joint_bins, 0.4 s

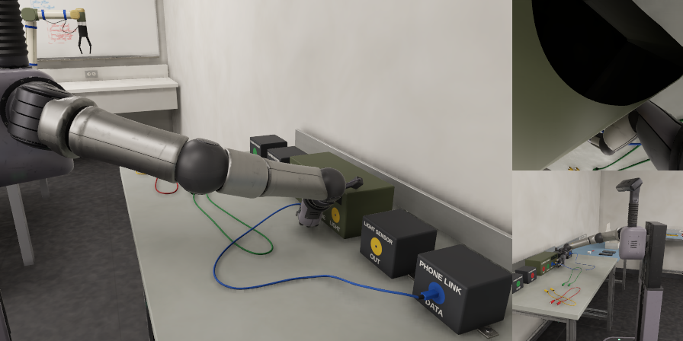R joints 68 52 94 54 136 60 -77, 608 -236 862, 47 88 -13, -17 -5 -98, 0, tips 14 31 90, 18 44 91, 6 38 53, -8 36 47. Torso joints 773. Base. Camera -45 -930 1292, 55 77 -33, 81 -59 -1

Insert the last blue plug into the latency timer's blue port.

128 129 128 129 128 128 128 19 127 119 131 126 139 131 128 127 133 128 126 133 128 128 128 128
